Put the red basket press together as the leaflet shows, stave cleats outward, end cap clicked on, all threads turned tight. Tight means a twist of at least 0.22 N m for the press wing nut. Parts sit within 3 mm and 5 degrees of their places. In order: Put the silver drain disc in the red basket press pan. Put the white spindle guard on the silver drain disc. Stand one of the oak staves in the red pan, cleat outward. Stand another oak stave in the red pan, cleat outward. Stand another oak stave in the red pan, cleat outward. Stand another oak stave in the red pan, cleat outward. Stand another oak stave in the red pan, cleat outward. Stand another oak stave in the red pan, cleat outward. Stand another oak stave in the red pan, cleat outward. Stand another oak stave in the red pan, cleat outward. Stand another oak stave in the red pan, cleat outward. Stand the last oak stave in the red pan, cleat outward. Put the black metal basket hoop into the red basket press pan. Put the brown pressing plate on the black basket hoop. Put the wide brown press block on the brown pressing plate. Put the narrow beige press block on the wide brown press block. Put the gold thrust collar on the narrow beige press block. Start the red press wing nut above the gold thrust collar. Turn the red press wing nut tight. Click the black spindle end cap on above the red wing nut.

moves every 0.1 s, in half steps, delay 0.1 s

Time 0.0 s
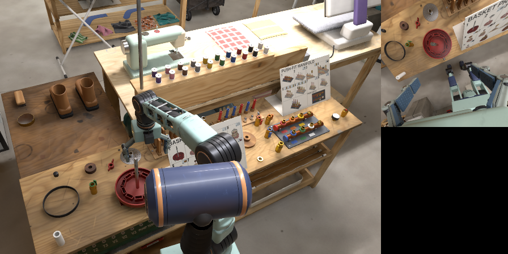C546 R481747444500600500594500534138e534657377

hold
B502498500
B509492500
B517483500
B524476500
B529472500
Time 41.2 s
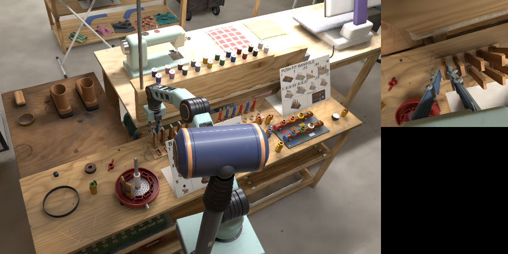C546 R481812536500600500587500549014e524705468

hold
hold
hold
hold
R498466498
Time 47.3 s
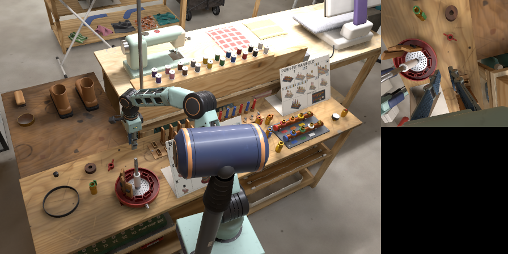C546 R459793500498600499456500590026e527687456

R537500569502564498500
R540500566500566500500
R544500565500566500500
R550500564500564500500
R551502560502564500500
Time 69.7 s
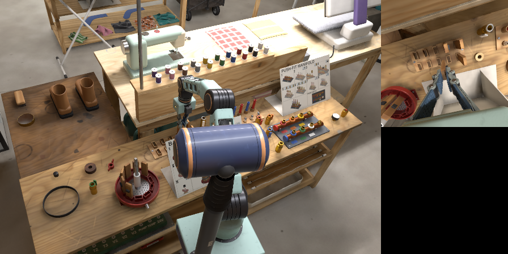C546 R514797536499600501587500549011e544687462

R423440420
R426440418
R433440410
R444440404
R454440399
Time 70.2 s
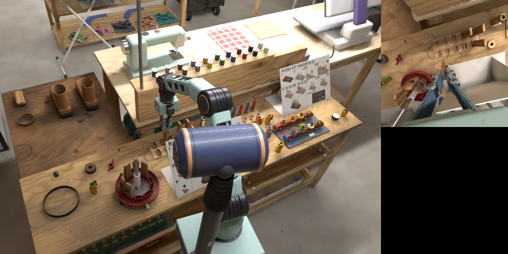C546 R494780513500600501587500549011e538674445

R461440395
R469446394
R475460393
R478498400
R483538416
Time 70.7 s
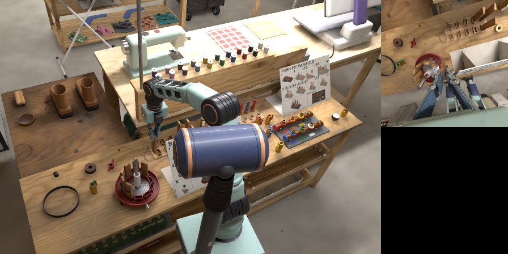C546 R484765485499600501587500549011e540662424

R489572449
R496590476
R499596492
R500590498e477522543
R500574500e480520538
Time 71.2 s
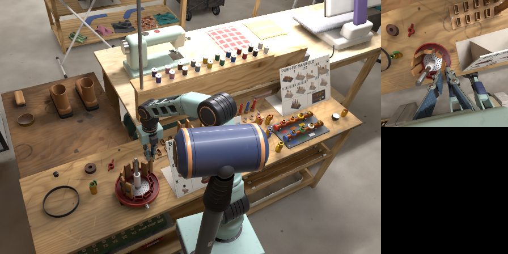C546 R481784472500600500587500549011e536664426

R500556502e484516527
R502530500
hold
R500498500
hold
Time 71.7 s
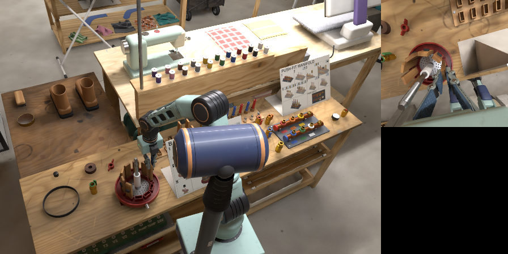C546 R482797472499600500587500549011e533667432

R500500500
R500508500500500498500
R500516500
R500518500
R500516498
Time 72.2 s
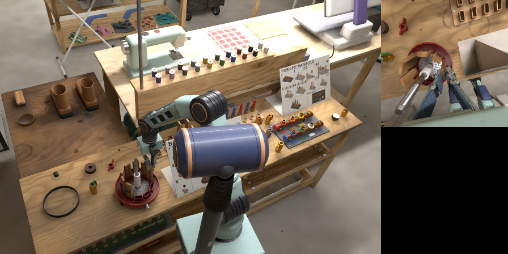C546 R481799472500600500587500549011e531668433

R500518498
R500520500
R500522500
R500520500
R500512500
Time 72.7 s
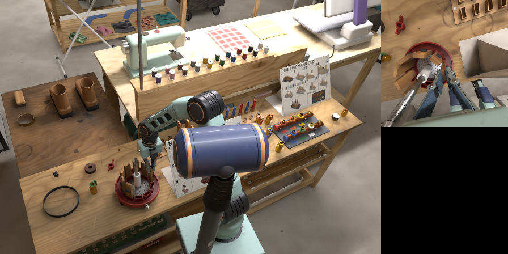C546 R481804472500600500587500549011e529670435

hold
hold
R500500500500500500515
hold
hold
